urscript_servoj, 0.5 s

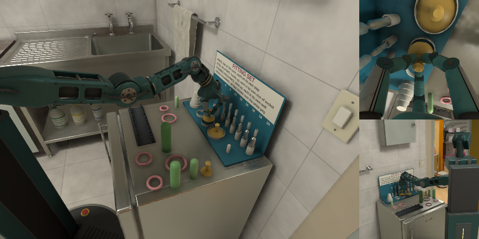R joints -48 63 39 -22 -60 -147, 556 479 75, 10 8 -99, -93 -34 -12, 8, tips 0 -12 152, 10 6 152, -11 6 152. Torso joints 613. Base. Camera 600 -256 588, -19 77 -61, 97 25 2
servoj([-0.8439, 1.0998, 0.6878, -0.3759, -1.0516, -2.5679])
rq_move(241)
set_thumb([0.000, -0.012, 0.152])
set_index([0.010, 0.006, 0.152])
set_middle([-0.011, 0.006, 0.152])
set_torso([0.613])
set_base([0.000, 0.000, 0.0000])

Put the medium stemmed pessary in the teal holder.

servoj([-0.8433, 1.1223, 0.5478, -0.3920, -0.9595, -2.5229])
rq_move(255)
set_thumb([0.000, -0.005, 0.149])
set_index([0.000, 0.000, 0.147])
set_middle([-0.001, 0.001, 0.146])
set_base([0.000, 0.000, -0.0005])
